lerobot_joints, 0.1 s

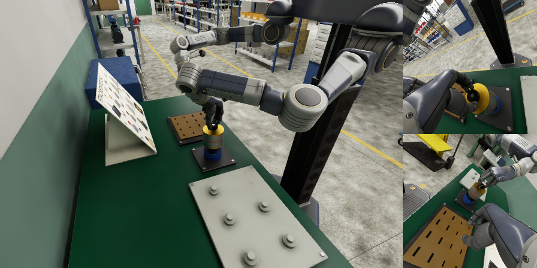R joints 58 81 -89 80 116 -76 -73, 479 -230 154, 0 0 -100, 0 100 0, 14, tips 15 27 124, 15 67 125, 6 43 74, -10 40 66, -21 39 59. L joints 11 75 -71 54 104 -103 -98, 479 19 155, -1 -1 -100, 81 59 -1, 30, tips 15 -24 125, 23 -70 125, 6 -69 125, -10 -43 56, -22 -42 51. Torso joints 605. Base. Camera 745 612 564, -28 -77 -58, -94 35 -1
{"right_j1.pos": 58.1, "right_j2.pos": 81.0, "right_j3.pos": -89.2, "right_j4.pos": 79.9, "right_j5.pos": 116.2, "right_j6.pos": -76.4, "right_j7.pos": -72.8, "right_grip.pos": 14, "right_thumb_x.pos": 14.7, "right_thumb_y.pos": 26.7, "right_thumb_z.pos": 124.3, "right_index_x.pos": 15.0, "right_index_y.pos": 67.0, "right_index_z.pos": 125.4, "right_middle_x.pos": 6.2, "right_middle_y.pos": 43.5, "right_middle_z.pos": 74.3, "right_ring_x.pos": -10.0, "right_ring_y.pos": 39.9, "right_ring_z.pos": 66.1, "right_little_x.pos": -21.4, "right_little_y.pos": 39.4, "right_little_z.pos": 59.1, "left_j1.pos": 10.6, "left_j2.pos": 74.5, "left_j3.pos": -70.9, "left_j4.pos": 54.1, "left_j5.pos": 103.5, "left_j6.pos": -102.9, "left_j7.pos": -98.2, "left_grip.pos": 31, "left_thumb_x.pos": 15.2, "left_thumb_y.pos": -23.8, "left_thumb_z.pos": 124.5, "left_index_x.pos": 22.9, "left_index_y.pos": -69.5, "left_index_z.pos": 125.0, "left_middle_x.pos": 5.9, "left_middle_y.pos": -68.6, "left_middle_z.pos": 124.9, "left_ring_x.pos": -10.4, "left_ring_y.pos": -42.8, "left_ring_z.pos": 55.7, "left_little_x.pos": -21.7, "left_little_y.pos": -41.5, "left_little_z.pos": 50.8, "t1.pos": 604.5, "forward.pos": 0.0, "left.pos": 0.0, "turn_left.pos": 0.0}

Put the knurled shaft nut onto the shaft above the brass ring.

{"right_j1.pos": 58.1, "right_j2.pos": 81.0, "right_j3.pos": -89.3, "right_j4.pos": 80.1, "right_j5.pos": 116.1, "right_j6.pos": -76.3, "right_j7.pos": -72.7, "right_grip.pos": 14, "right_thumb_x.pos": 14.6, "right_thumb_y.pos": 26.9, "right_thumb_z.pos": 124.3, "right_index_x.pos": 14.8, "right_index_y.pos": 66.9, "right_index_z.pos": 125.4, "right_middle_x.pos": 5.9, "right_middle_y.pos": 44.0, "right_middle_z.pos": 73.6, "right_ring_x.pos": -10.1, "right_ring_y.pos": 39.8, "right_ring_z.pos": 66.0, "right_little_x.pos": -21.4, "right_little_y.pos": 39.7, "right_little_z.pos": 59.2, "left_j1.pos": 16.8, "left_j2.pos": 72.4, "left_j3.pos": -71.1, "left_j4.pos": 62.6, "left_j5.pos": 102.6, "left_j6.pos": -94.4, "left_j7.pos": -83.4, "left_grip.pos": 37, "left_thumb_x.pos": 15.2, "left_thumb_y.pos": -20.9, "left_thumb_z.pos": 124.5, "left_index_x.pos": 23.2, "left_index_y.pos": -72.4, "left_index_z.pos": 125.0, "left_middle_x.pos": 5.8, "left_middle_y.pos": -71.3, "left_middle_z.pos": 124.9, "left_ring_x.pos": -10.5, "left_ring_y.pos": -42.4, "left_ring_z.pos": 55.6, "left_little_x.pos": -21.0, "left_little_y.pos": -40.7, "left_little_z.pos": 51.6, "t1.pos": 604.9, "forward.pos": 0.1, "left.pos": 0.0, "turn_left.pos": 0.0}
